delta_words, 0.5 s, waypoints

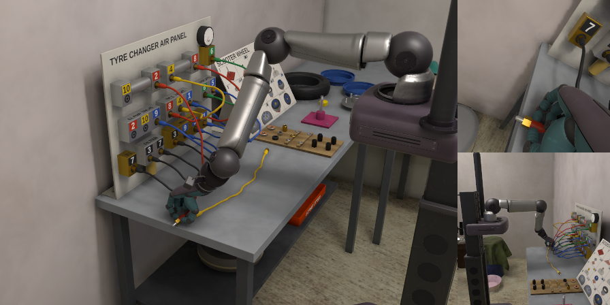R -129 815 1199, -11 98 -14, -80 0 60, 1, tips 18 35 106, 19 57 107, 6 43 65, -10 41 58, -21 40 53. Base. Camera 1616, 0 45 89, 100 -1 0

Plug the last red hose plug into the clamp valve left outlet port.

R right 3 up 57 near 2 tipnear 1 cw 9 close 1t502513492i503488492m500501498r500501498l500501499 B500500500
